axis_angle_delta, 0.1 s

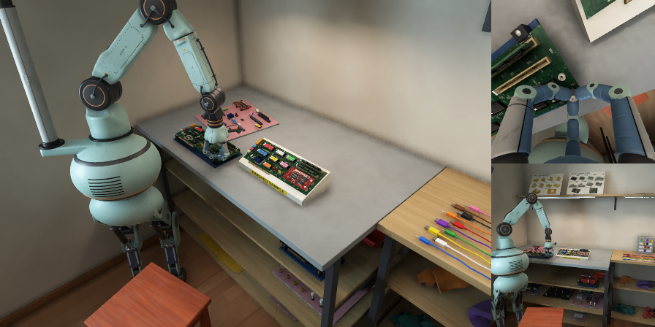R -90 -404 33, 0 0 -100, -91 41 0, 7, tips 0 -11 131, 10 5 132, -10 6 131. Base. Camera -1304 -469 805, 83 -2 -55, -7 -100 -6

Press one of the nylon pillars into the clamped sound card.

position: 0.0 0.0 -0.3; rotation: -0.78 -0.03 -0.63 0.1; gripper: 0.3; thumb: 0.0 1.5 -1.2; index: -2.1 -1.2 -2.1; middle: 2.1 -1.1 -2.0
base: 0.0 0.0 0.0
